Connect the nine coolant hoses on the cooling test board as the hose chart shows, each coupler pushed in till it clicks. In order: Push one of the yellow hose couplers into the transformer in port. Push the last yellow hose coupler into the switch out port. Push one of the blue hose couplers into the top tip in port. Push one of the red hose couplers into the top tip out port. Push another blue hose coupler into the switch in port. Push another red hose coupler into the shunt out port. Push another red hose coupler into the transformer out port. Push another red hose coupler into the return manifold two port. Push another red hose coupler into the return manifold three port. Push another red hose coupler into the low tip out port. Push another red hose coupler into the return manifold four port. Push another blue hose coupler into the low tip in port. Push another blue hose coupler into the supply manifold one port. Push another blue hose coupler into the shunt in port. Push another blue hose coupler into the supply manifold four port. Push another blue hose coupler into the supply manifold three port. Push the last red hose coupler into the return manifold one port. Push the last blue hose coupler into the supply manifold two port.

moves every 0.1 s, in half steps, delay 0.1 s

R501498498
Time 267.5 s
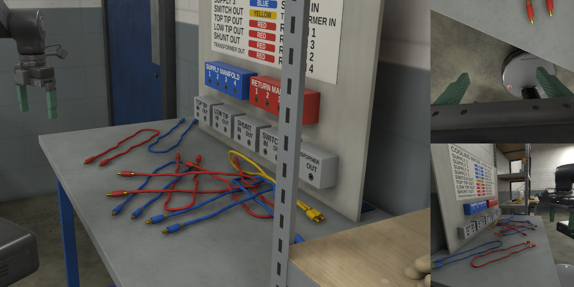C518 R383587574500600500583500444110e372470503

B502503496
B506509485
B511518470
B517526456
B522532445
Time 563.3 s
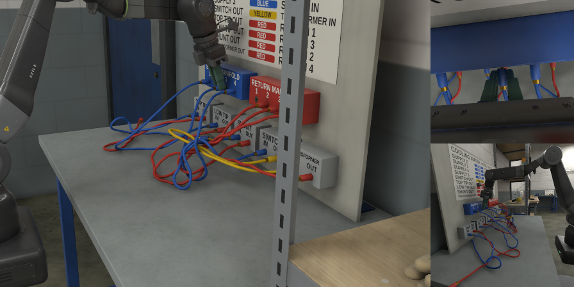C518 R504573601528595516545502411013e412499542

R506498502
R507498503
hold
R507498503
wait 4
R506498502
hold
R504498501
hold
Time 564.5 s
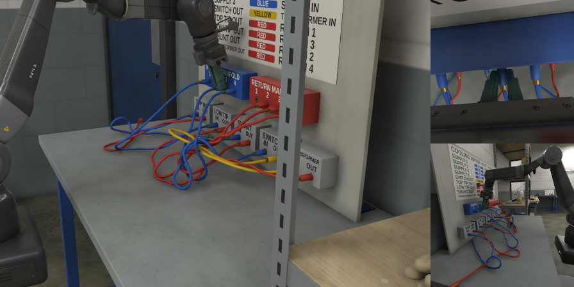C518 R505573601528595516545502411013e412500542

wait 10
R502498501
hold
R504498501
hold
R506498502
R500498500500500500500
hold
hold
hold
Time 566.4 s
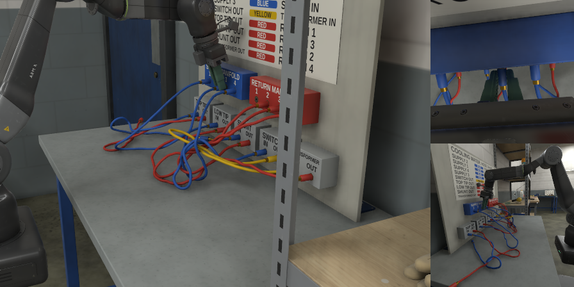C518 R505573601528595516545501411013e412499542

hold
R498498499500500500500
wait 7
R498498499500500500510
R498498499500500500509
hold
hold
hold
hold
R499498497501500498500
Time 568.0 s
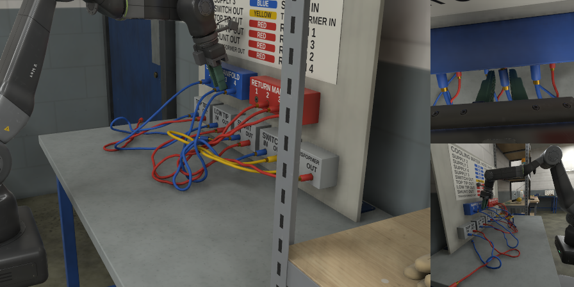C518 R504573601528595516545501411022e412499542

R499500497506500491500
R499502497510500487500
R497502497509498484500
R496500499508498486500
R498500499506500491500
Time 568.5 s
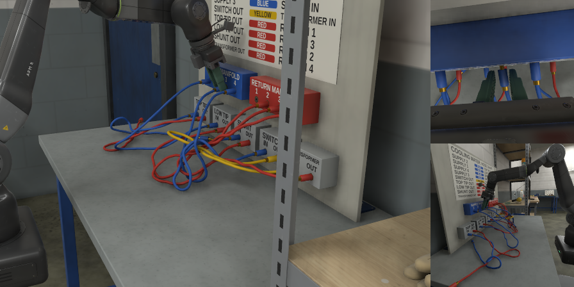C518 R504574601536591521546502411022e408497539

R499498497501500496500
hold
hold
R496498494
R493498491
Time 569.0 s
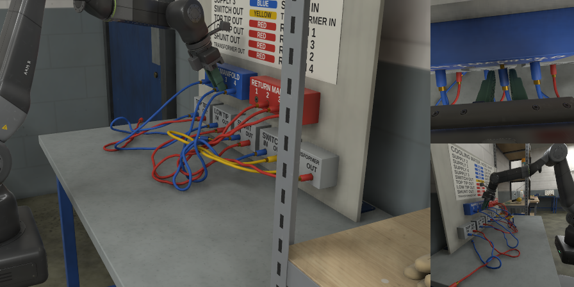C518 R504574601540589523546502411022e407496538

hold
R497500497
hold
hold
R499498497500500500478
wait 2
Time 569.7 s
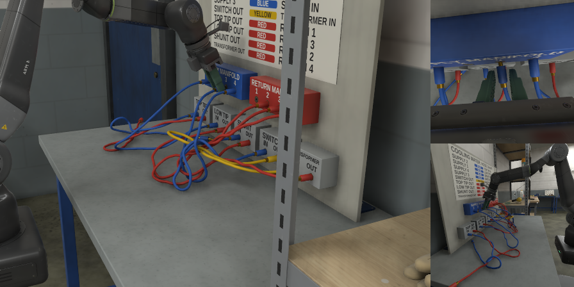C518 R504574600540589522546502411022e406495537

R498498499
hold
hold
R503498499
R512498503
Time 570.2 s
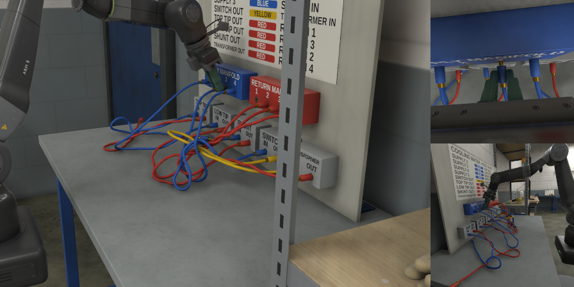C518 R503574600540589523547502412014e406495537

R520498508501502496500
R531498514
R536498517505502493500
R520500508504500495500
R504500500501500496500
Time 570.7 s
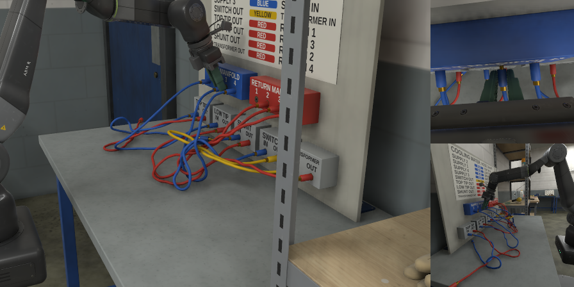C518 R505574601538590522547502412014e408497539

R501500498
hold
hold
R503498499496502509500
R503496499490502520500
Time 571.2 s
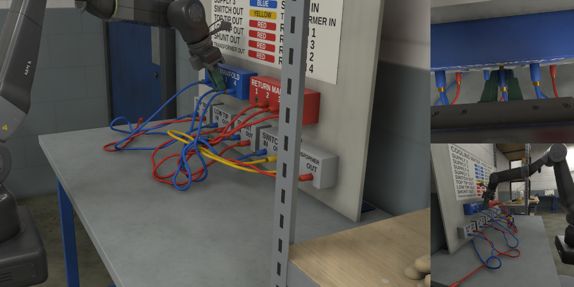C518 R505574601538590522547502412013e408496538

R511496504
R522498511
R529500514501500496500
R531500514505500493500
R517500507504500495500
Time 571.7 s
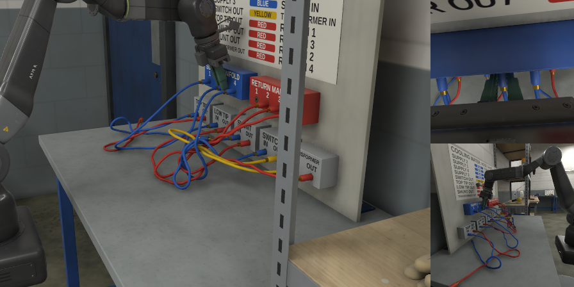C518 R506573601530594517546501411013e413500543

R506500502503500497500
R502498501
R503498499501500498500
hold
hold
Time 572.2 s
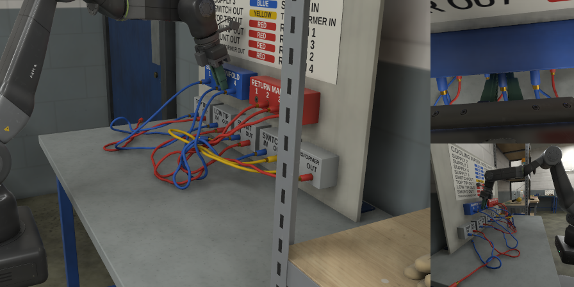C518 R506573601530594518547502412013e412500542

R499498497500500500500
hold
hold
hold
R498498499500500500512
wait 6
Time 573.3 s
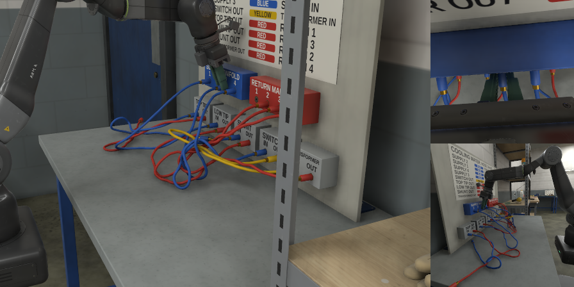C518 R506573601530594518547502412013e412499542

R499498497
R495492496
R486474497501500498500
R463460500501496498500
R428460514500486500500
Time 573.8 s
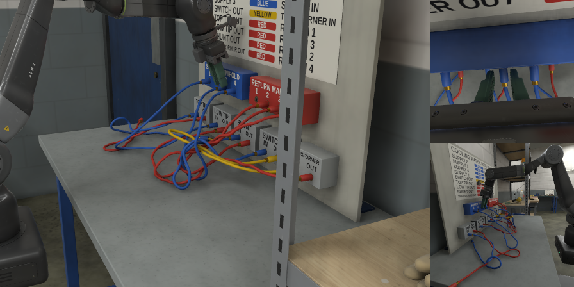C518 R504570601531593518547502412025e411498541

R401470532500478500500
R395486548500472500500
R399496565500468500500
R409500582500466500500
R420500593500466500500
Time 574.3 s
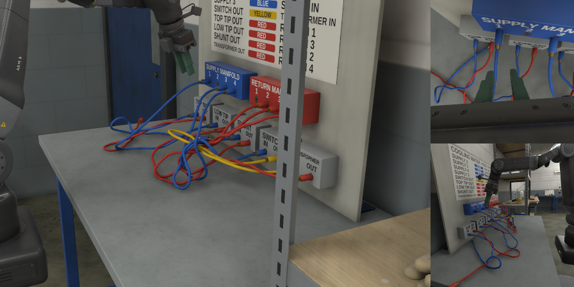C518 R478565615526593525567501426025e397493537

R430498601500464500500
R436498606500462500500
R438498607500462500500
R438500607502464501500
R439504605502464501500
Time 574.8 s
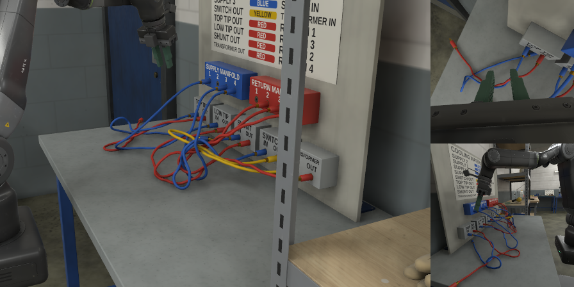C518 R459565644516593532589500454025e395497550

R440516601500464500500
R443538594500466500500
R446562582502470501500
R453584563502476501500
R458600550502480501500
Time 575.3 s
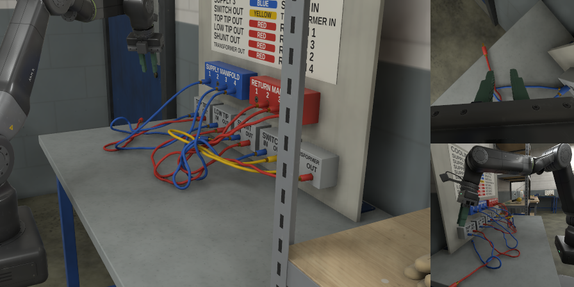C518 R444576671505594535599500484025e395509568

R461606543503482499500
R466606538503486499500
R469604535502488501500
R475594531502488501500
R485570522
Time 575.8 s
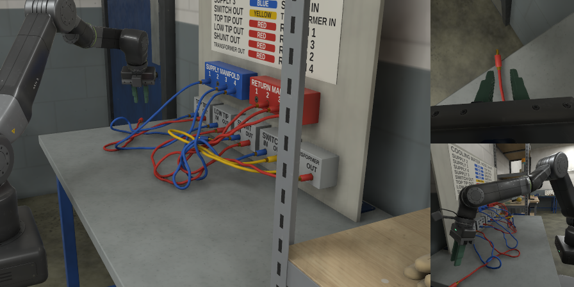C518 R434606683500593536600500499025e395520581

R492542510500498500500
R495518502
hold
hold
hold
hold
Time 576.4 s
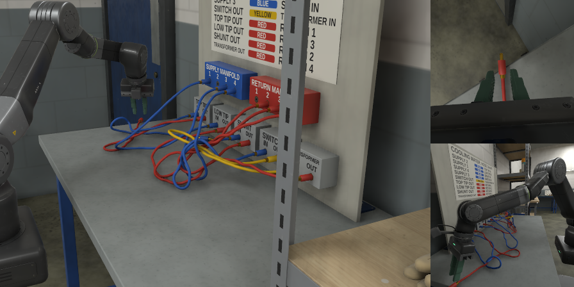C518 R433614685499593536600500501025e395526586

R501496496
hold
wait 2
R499512502513500499500
R498526506526502500500
R498530506519502501500
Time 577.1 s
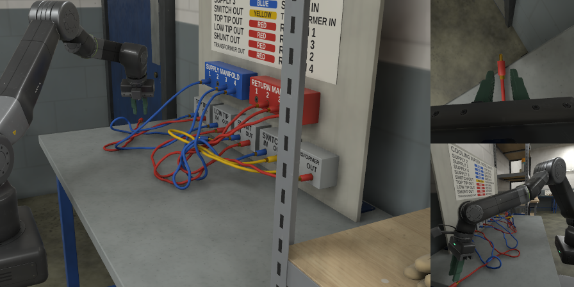C518 R433615686499592539600500501025e395525586

R499528504508500501500
R499522502
R500510500
R498502499
hold
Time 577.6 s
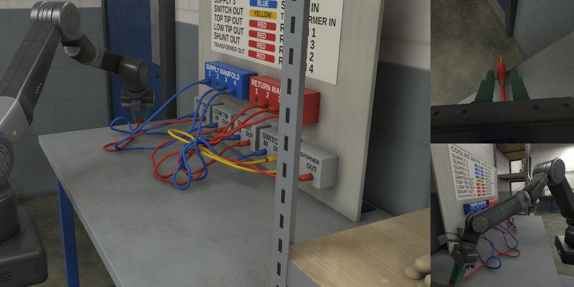C518 R433622687499588547600501500025e396526586

hold
hold
R499498497501500498475
hold
hold
hold
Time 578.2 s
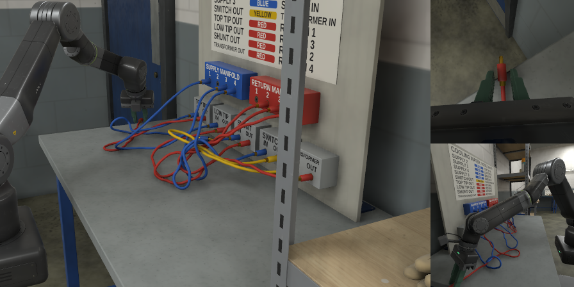C518 R432623687500588548600500500025e395526586

hold
hold
R500484496
R499462491500502500500
R500434485500506500500
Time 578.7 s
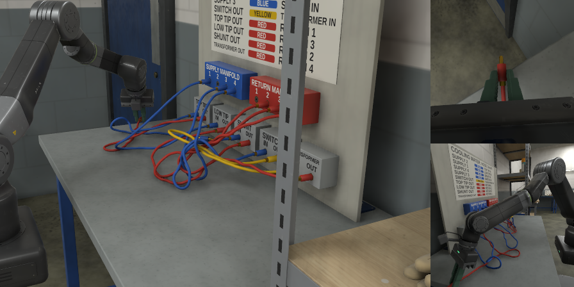C518 R432620687500588548600500500014e395526586

R500408478500508500500
R501394475500512500500
R502390473502514501500
R500388472502514501500
R500386472500516500500
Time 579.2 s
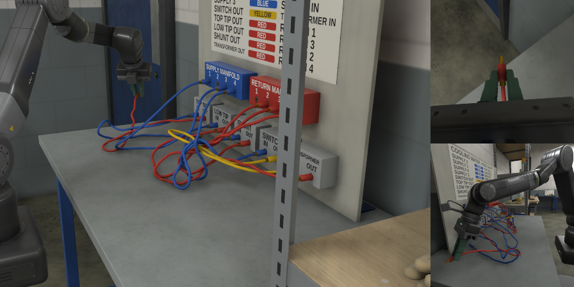C518 R433594681505587548599500490014e392513575

R502388473500516500500
R503390471500516500500
R506392464500518500500
R511392457501518498500
R518400445501518498500
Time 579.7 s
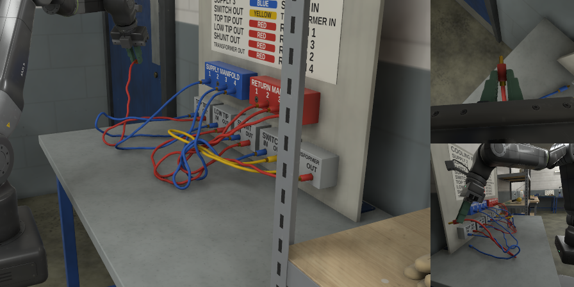C518 R434564673513587547596500474014e388503563

R524408434502518501500
R528418425502518501500
R533428418500518500500
R539436412500518500500
R541444409500516500500
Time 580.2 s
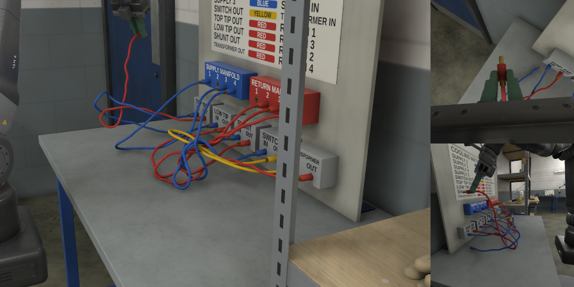C518 R442541653521586546590501457014e386494547

R542454405499516497500
R545460402499518497500
R548470401500518500500
R551482398500518500500
R551494398500518500500
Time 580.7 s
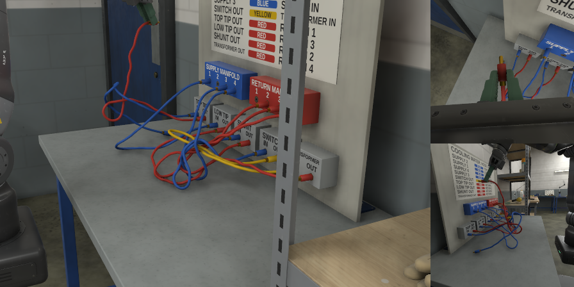C518 R454531627529586542582501443014e383488529

R551506400500518500500
R552518402499518497500
R553530405499518497500
R552536407500518500500
R551542409500516500500
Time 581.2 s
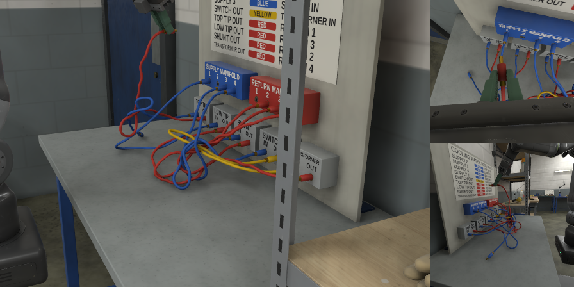C518 R469536600536585538571500430014e380485516

R553544409501516498500
R553546411499518497500
R551544410498516499500
R551544410500516500500
R554546412501518498500
